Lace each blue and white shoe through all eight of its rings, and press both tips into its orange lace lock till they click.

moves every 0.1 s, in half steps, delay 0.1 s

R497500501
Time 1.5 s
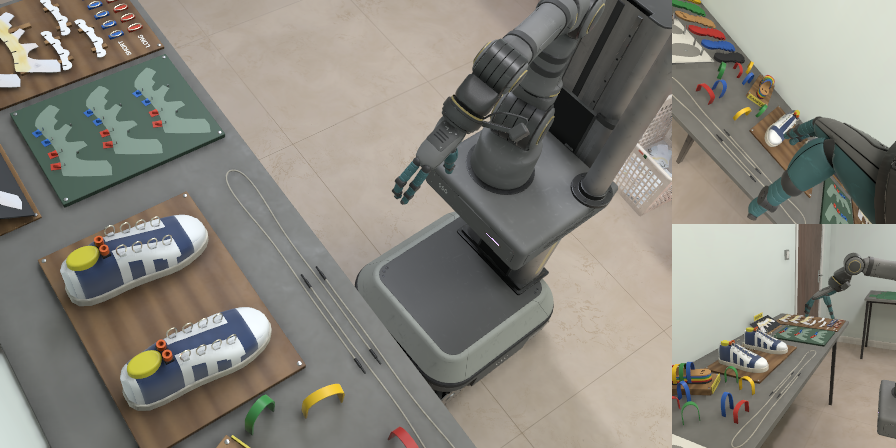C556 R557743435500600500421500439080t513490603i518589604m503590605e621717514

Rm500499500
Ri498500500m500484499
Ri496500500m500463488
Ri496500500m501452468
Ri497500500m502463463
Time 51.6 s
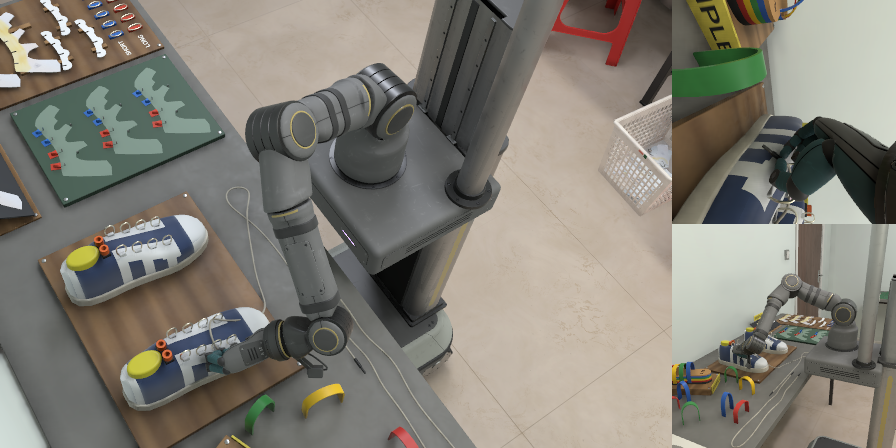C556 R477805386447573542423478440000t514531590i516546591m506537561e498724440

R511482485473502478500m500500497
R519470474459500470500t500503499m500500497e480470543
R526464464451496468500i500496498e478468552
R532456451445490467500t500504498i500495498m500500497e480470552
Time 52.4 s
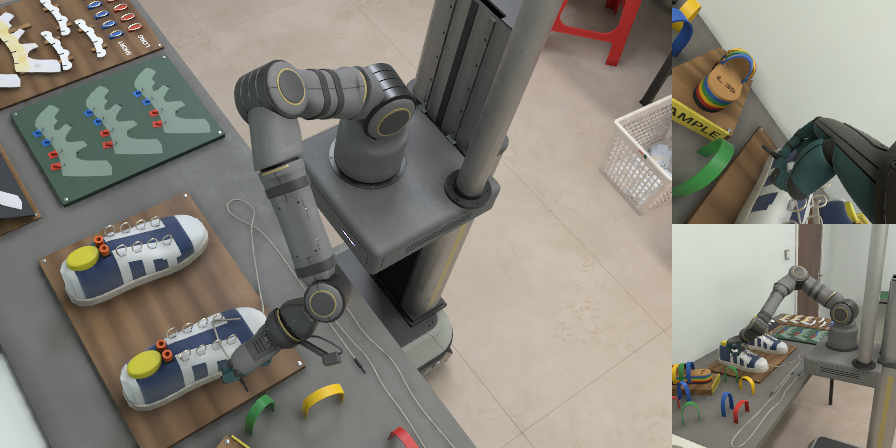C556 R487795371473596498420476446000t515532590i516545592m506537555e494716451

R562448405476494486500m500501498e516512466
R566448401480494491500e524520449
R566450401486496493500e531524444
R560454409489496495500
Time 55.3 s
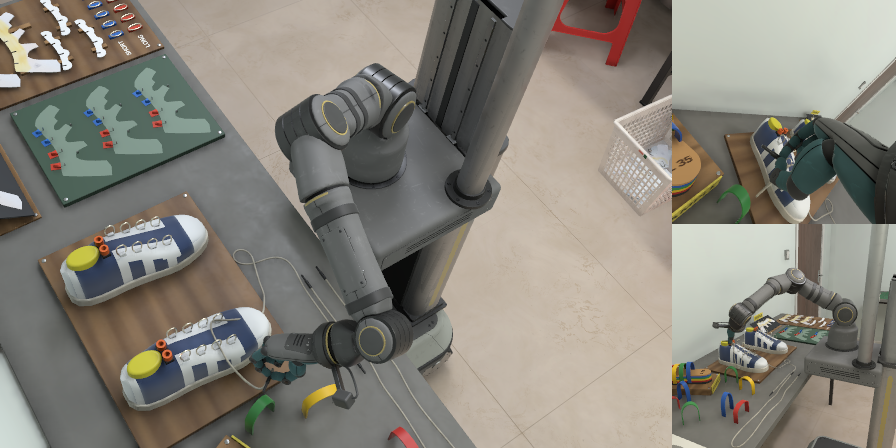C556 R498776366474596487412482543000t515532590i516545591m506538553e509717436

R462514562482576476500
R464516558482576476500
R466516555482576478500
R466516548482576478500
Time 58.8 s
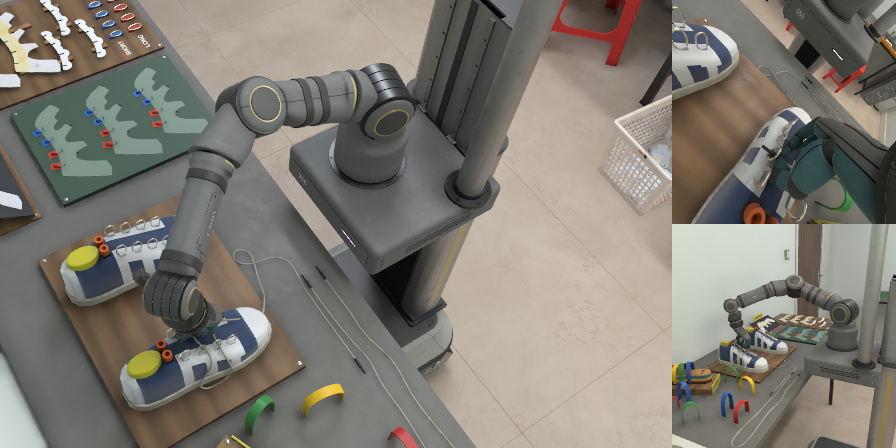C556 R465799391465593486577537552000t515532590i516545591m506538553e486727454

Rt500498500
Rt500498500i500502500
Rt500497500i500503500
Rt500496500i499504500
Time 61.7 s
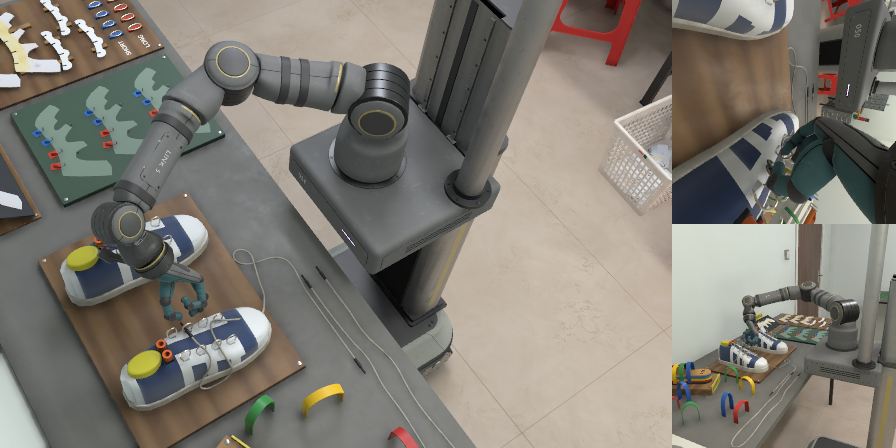C556 R463796397513571431577537552005t514527590i515552592m505536562e476737482

R497508492504492502500
R493516486505486504500
R493520481505486504500
R498516486
R500510491
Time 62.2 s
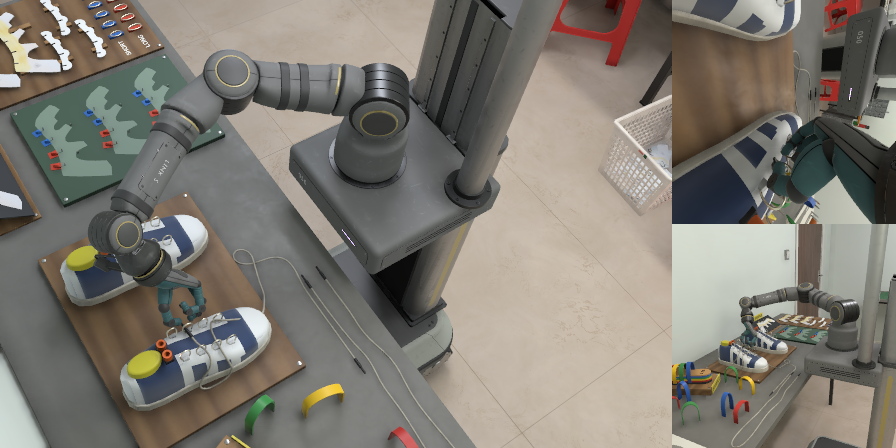C556 R463799395516573433573537558005t515527590i515552592m505536562e476739477

hold
hold
Rt500502500i500497500
Rt500504500i501495500
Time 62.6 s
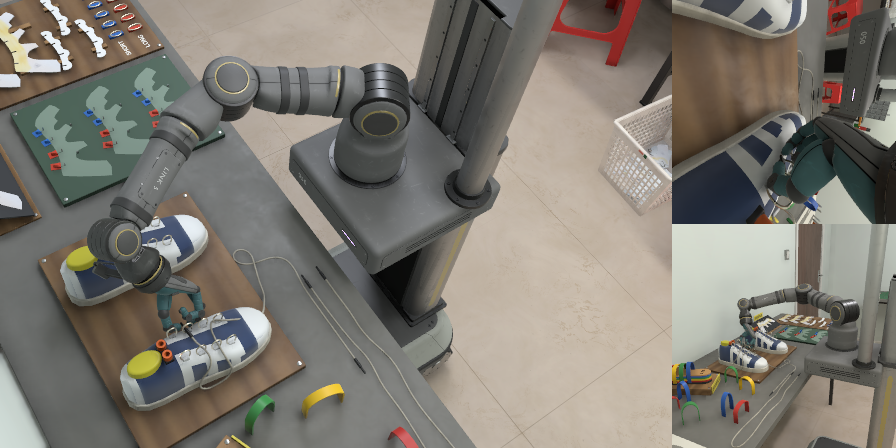C556 R463800394516573434572537558005t515527590i515552592m505536562e476740475

Rt500504500i501495500
Rt500503500i501495500
Rt500503501i500495500
Rt500503500i500495499
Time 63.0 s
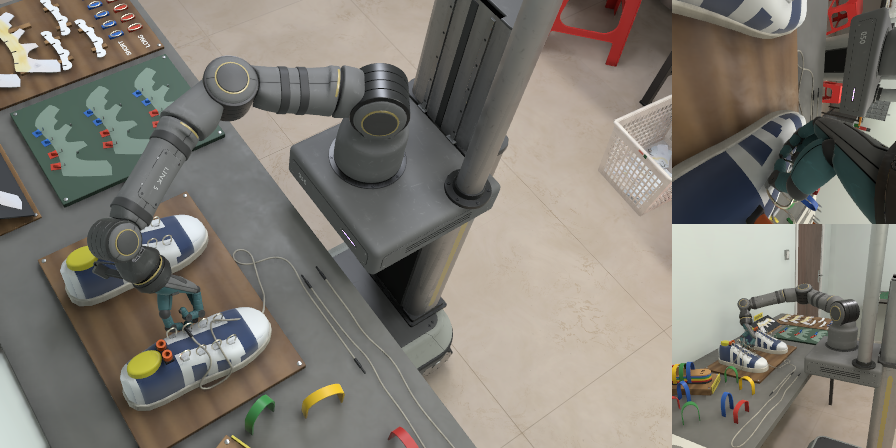C556 R463800394516573434572537558000t515531590i516547592m505536562e476740475

Rt500501500
Rt500501498
Rt501504497i501496497m500500498
Rt501506496i501494496m500500497
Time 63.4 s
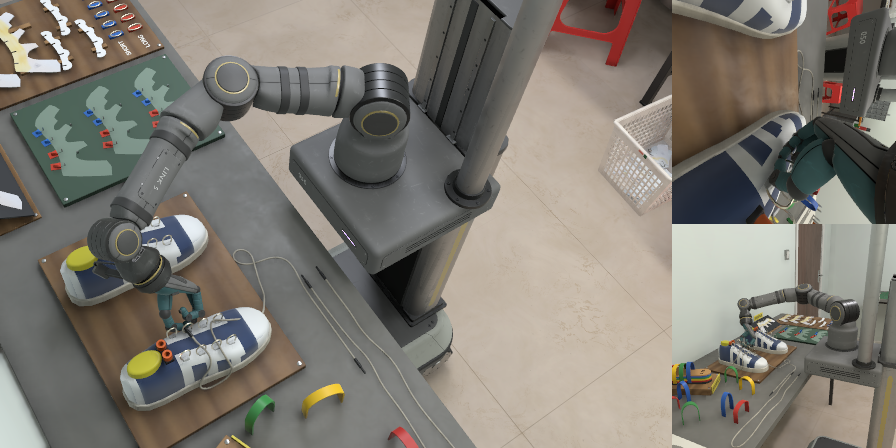C556 R463800394516573434572537558000t514531590i516544592m505536562e476740475

R499500502501500498500
R497504507501502494500t501506497i501494497m500500497
R494510513501504487500
R493516514503508484500m500500497
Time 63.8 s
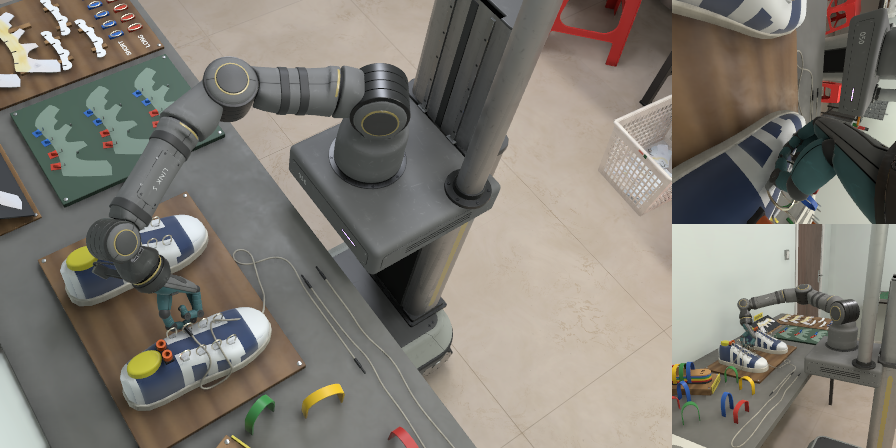C556 R463800395517573434573535558000t515532589i516543591m505537558e476740475

R496522514504508482500
R498524510504508482500
R498524508502506486500t501504498i501496497m500500498e496534494
R497516505502504490500t500501499i500498499m500501500
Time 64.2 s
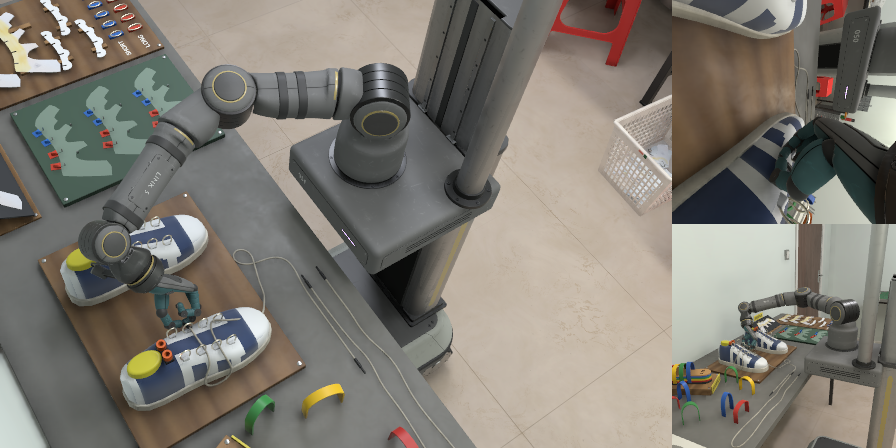C556 R462804397522573435579526555000t515532589i516544592m506537556e475744475

Rt500499500i500501500m500500501
Rt500498500i500501500
Rt500498500i500502500
Rt500497500i500502499
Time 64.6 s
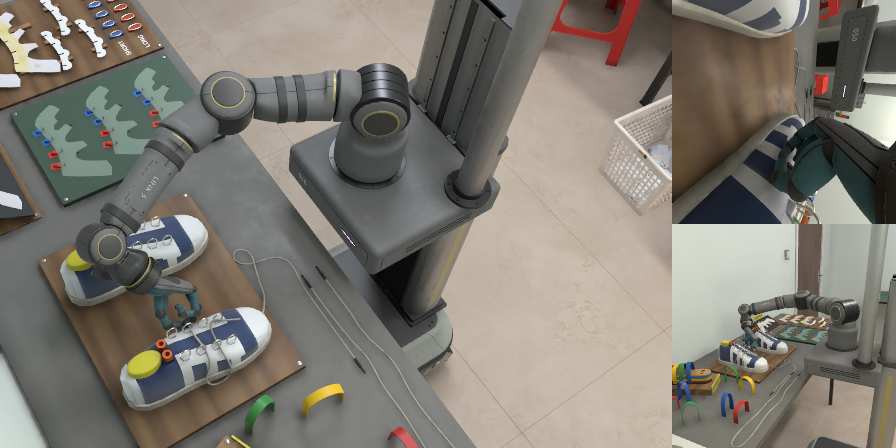C556 R462806397523572435581523555000t515530589i516545592m506537557e475747474

Rt500495500i499506499m500500501
Rt500496501i499506500m500500503
Rt500499501m500500504
Rm500500504
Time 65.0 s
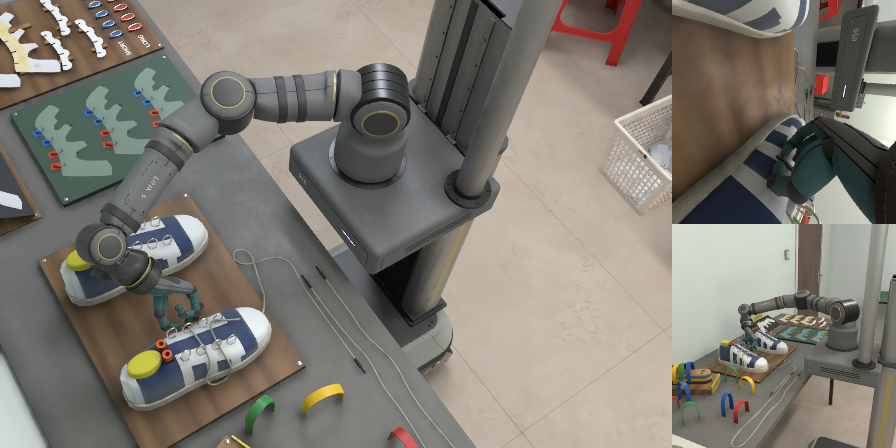C556 R462806397523572435581523555005t515526590i515551591m506536558e475747474

R501498503m500500502
R498488508m500500502
R497478512
R502466505
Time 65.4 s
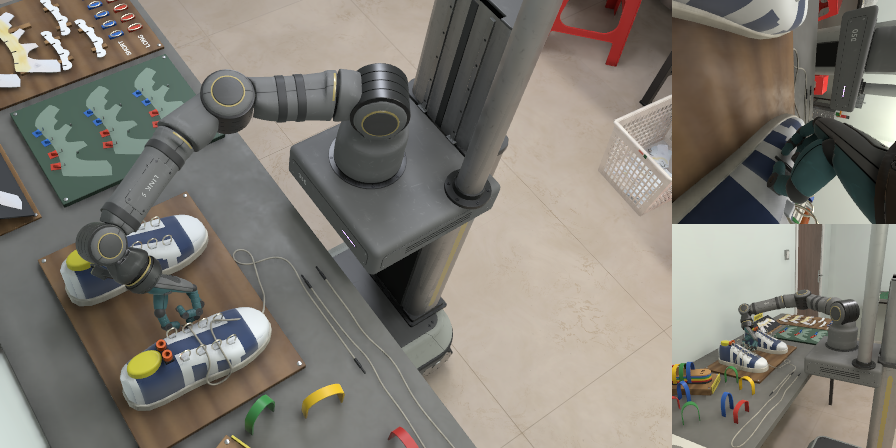C556 R462805398523572435581523555004t515527590i515552592m506536562e475747474

R507464494
R509472491
hold
hold
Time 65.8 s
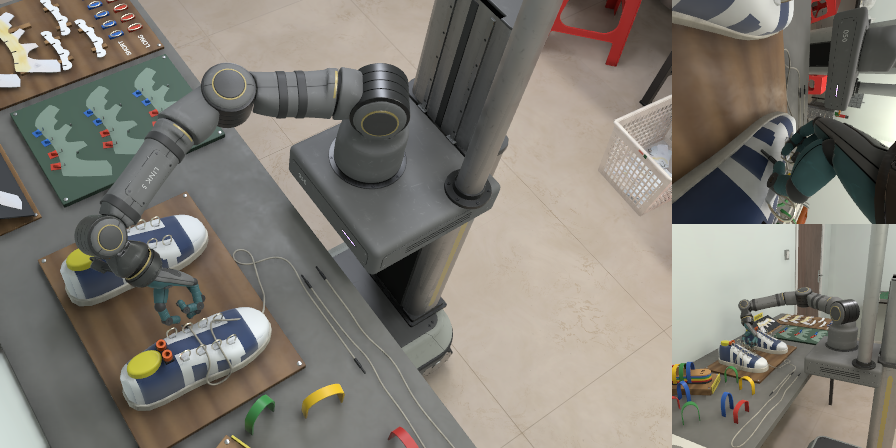C556 R462799397523573435581523555004t515527590i515552592m506536562e475744475

hold
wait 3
R504506495495504491500e498522504
R510512489492508485500
R510516487492508485500e496540503
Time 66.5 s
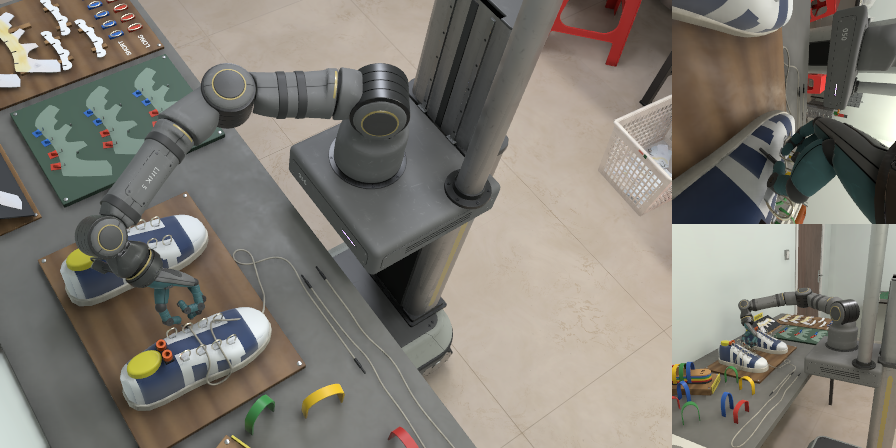C556 R463800397524571434582522553004t515527590i515552592m506536562e475745475

R508512488495504491500t500502500i500497500e499526497
R503508493t500504500i501495500e500514496
Re500504496
Rt500503500i501495500
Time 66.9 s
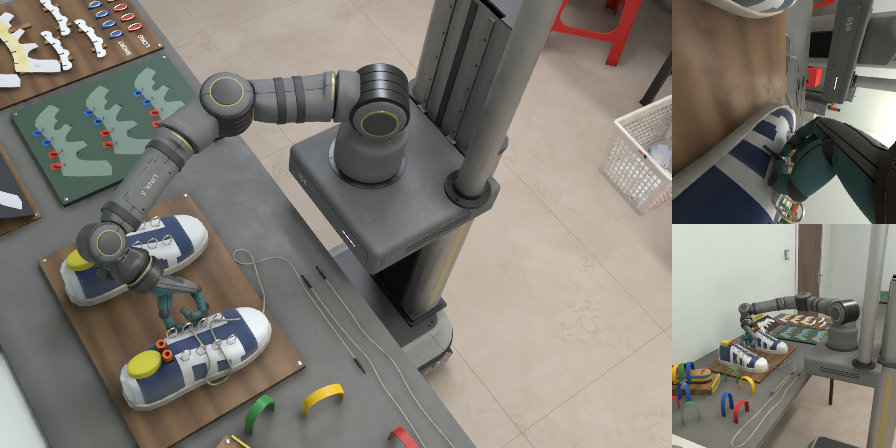C556 R464802395526568431584519551002t515529590i515550592m506536562e475750475

Rt500503500i500495500
Rt500498500i500499500
Rt500501499i500499499m500500499
Rt501504497i501497497m500500498
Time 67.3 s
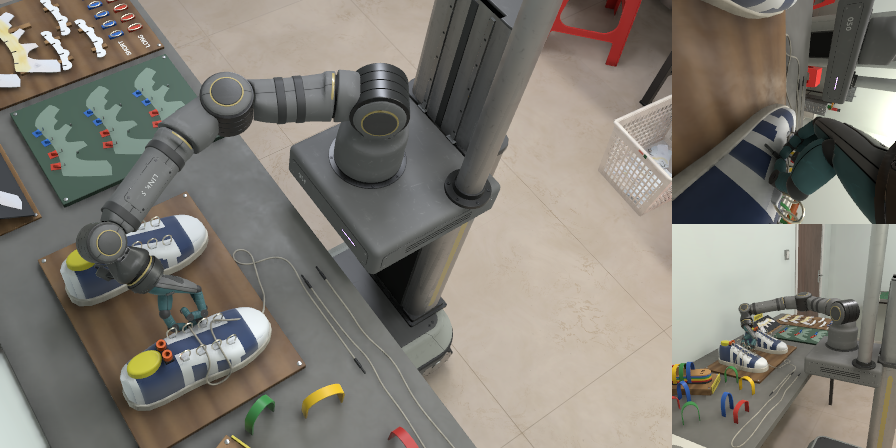C556 R464802395526568431584519551000t514530591i516546592m506536562e475750475

R499498502503500504500t501506497i501495497m500500497
R493488510509502522500
R487478518518502542500t501506498i501495498m500500497
R487466518525494556500
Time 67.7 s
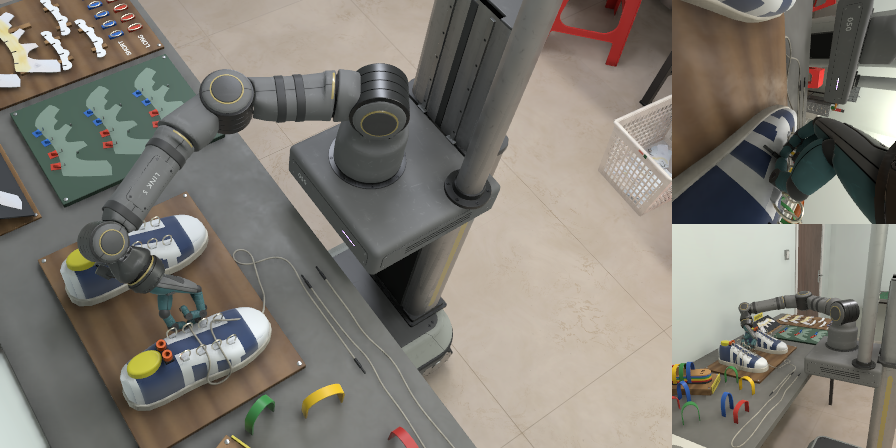C556 R464801395521571433583523551000t515532589i516545590m506536559e475748476

R491460514529480556500m500500497
R496454505533462551500i501494497
R498450499535446543500m500500497
R499448497537438539500
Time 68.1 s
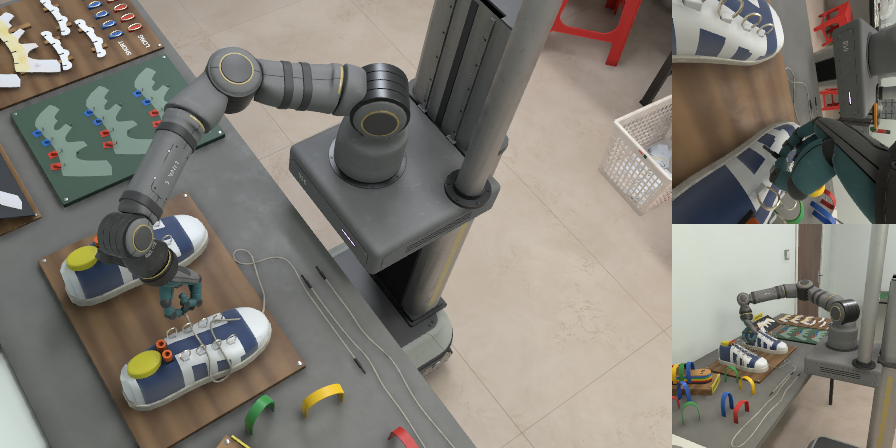C556 R462795398504585448565537566000t515532590i517545591m506536556e477735475

R500450496538434538500
R500458496538432538500t501506497m500501498
R501464494535430534500
R499472493530428530500
